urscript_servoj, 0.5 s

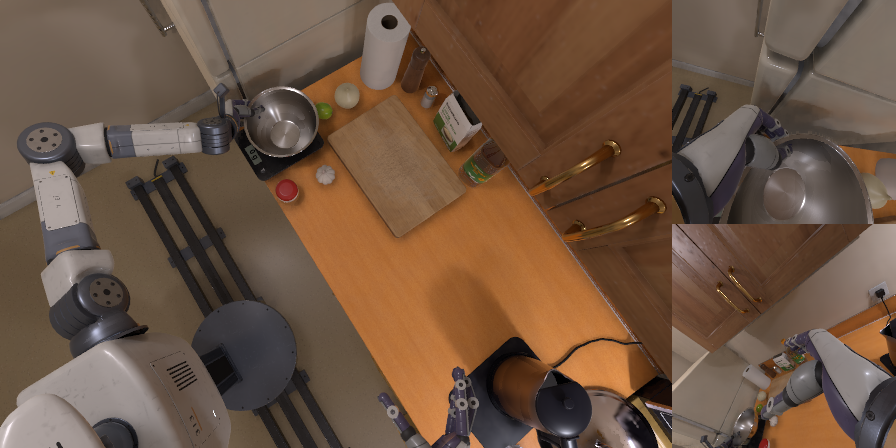R joints 49 63 -10 130 -104 55 -78, 485 -175 1402, 26 94 -21, 96 -26 4, 96, tips 15 -12 123, 21 106 124, 4 106 125, -13 107 122, -28 104 102. L joints 29 81 -48 103 33 -59 172, 549 550 995, 81 -8 -58, 23 -86 45, 0, tips 15 -43 123, 21 -55 124, 5 -56 124, -12 -54 121, -28 -55 110. Torso joints 792. Camera 438 15 2018, 11 14 -98, 85 -53 2
servoj([0.8566, 1.1057, -0.1817, 2.2760, -1.8120, 0.9654, -1.3635]) # right
rq_move(0) # right
set_thumb([0.015, -0.012, 0.123]) # right
set_index([0.021, 0.106, 0.124]) # right
set_middle([0.004, 0.106, 0.125]) # right
set_ring([-0.013, 0.107, 0.122]) # right
set_little([-0.028, 0.104, 0.102]) # right
servoj([0.4986, 1.4157, -0.8352, 1.8055, 0.5746, -1.0372, 3.0073]) # left
rq_move(255) # left
set_thumb([0.015, -0.043, 0.123]) # left
set_index([0.021, -0.055, 0.124]) # left
set_middle([0.005, -0.056, 0.124]) # left
set_ring([-0.012, -0.054, 0.121]) # left
set_little([-0.028, -0.055, 0.110]) # left
set_torso([0.792])

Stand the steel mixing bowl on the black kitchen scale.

servoj([0.4155, 1.4048, -0.7562, 1.7958, 0.5710, -1.0176, 3.0050]) # left
rq_move(254) # left
set_thumb([0.021, -0.064, 0.113]) # left
set_index([0.020, -0.042, 0.119]) # left
set_middle([0.005, -0.051, 0.121]) # left
set_ring([-0.012, -0.046, 0.117]) # left
set_little([-0.028, -0.054, 0.110]) # left
